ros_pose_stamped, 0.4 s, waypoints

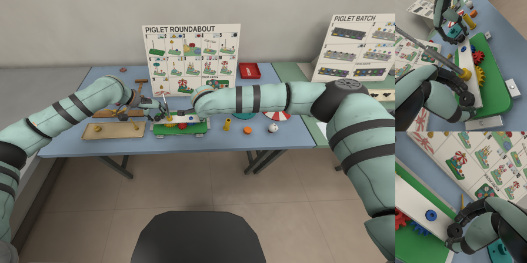R 550 -8 56, -1 0 -100, 100 -5 -1, 31, tips 13 17 105, 20 61 105, 5 61 105. L 539 181 54, 0 0 -100, -46 89 0, 30, tips 13 -18 104, 20 -60 105, 6 -61 105. Base. Head 1 46. Camera 170 3 519, 54 1 -84, 2 -100 0
right_pose: {position: {x: 0.5504, y: -0.0077, z: 0.0562}, orientation: {x: -0.723, y: -0.690, z: 0.002, w: 0.002}}
right_gripper: {position: 0.0308}
right_thumb: {thumb_x: 0.0132, thumb_y: 0.0175, thumb_z: 0.1046}
right_index: {index_x: 0.0201, index_y: 0.0607, index_z: 0.1055}
right_middle: {middle_x: 0.0055, middle_y: 0.0611, middle_z: 0.1054}
left_pose: {position: {x: 0.5391, y: 0.1812, z: 0.0540}, orientation: {x: 0.236, y: -0.972, z: 0.000, w: 0.002}}
left_gripper: {position: 0.0302}
left_thumb: {thumb_x: 0.0127, thumb_y: -0.0178, thumb_z: 0.1044}
left_index: {index_x: 0.0205, index_y: -0.0605, index_z: 0.1054}
left_middle: {middle_x: 0.0056, middle_y: -0.0608, middle_z: 0.1051}
base: {forward: 0.0000, left: 0.0000, turn_left: 0.000}
head: {pan: 0.017, tilt: 0.803}

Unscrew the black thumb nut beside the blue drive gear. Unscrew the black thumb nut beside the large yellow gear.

right_pose: {position: {x: 0.5506, y: -0.0080, z: 0.0566}, orientation: {x: -0.717, y: -0.697, z: 0.001, w: -0.001}}
right_gripper: {position: 0.0197}
right_thumb: {thumb_x: 0.0132, thumb_y: 0.0225, thumb_z: 0.1046}
right_index: {index_x: 0.0201, index_y: 0.0547, index_z: 0.1055}
right_middle: {middle_x: 0.0055, middle_y: 0.0551, middle_z: 0.1054}
left_pose: {position: {x: 0.5402, y: 0.1811, z: 0.0562}, orientation: {x: 0.244, y: -0.970, z: -0.004, w: 0.002}}
left_gripper: {position: 0.0196}
left_thumb: {thumb_x: 0.0127, thumb_y: -0.0228, thumb_z: 0.1045}
left_index: {index_x: 0.0200, index_y: -0.0546, index_z: 0.1054}
left_middle: {middle_x: 0.0057, middle_y: -0.0558, middle_z: 0.1051}
base: {forward: 0.0000, left: 0.0001, turn_left: 0.000}
